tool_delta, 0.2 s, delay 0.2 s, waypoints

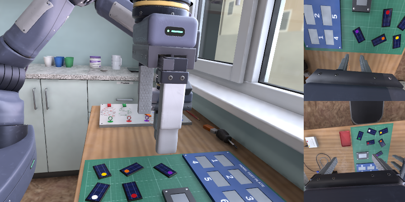R 8 94 247, 0 100 0, -22 0 98, 110. L 49 226 492, 0 100 1, -98 0 -18, 34. Camera 282, 2 27 96, 100 -6 0

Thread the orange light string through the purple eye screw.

R499500500500500500500 L421507466500500500557
